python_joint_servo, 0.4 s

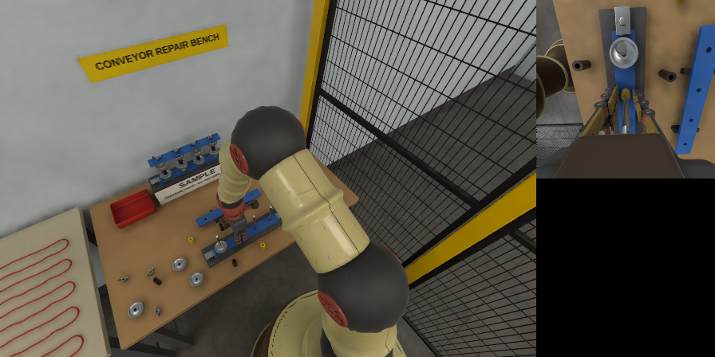R joints -18 18 38 102 0 22 -87, 483 152 42, 0 0 -100, 96 26 0, 29. Torso joints 272. Base. Camera 50 171 937, 59 -19 -79, -30 -95 0
arm.servo_j([-0.321, 0.311, 0.663, 1.774, 0.008, 0.391, -1.524])
arm.gripper.move(0.029)
torso.move(0.272)
base.move(0.000, 0.000, 0.000)

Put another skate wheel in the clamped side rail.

arm.servo_j([-0.322, 0.245, 0.629, 1.805, 0.005, 0.460, -1.520])
arm.gripper.move(0.062)
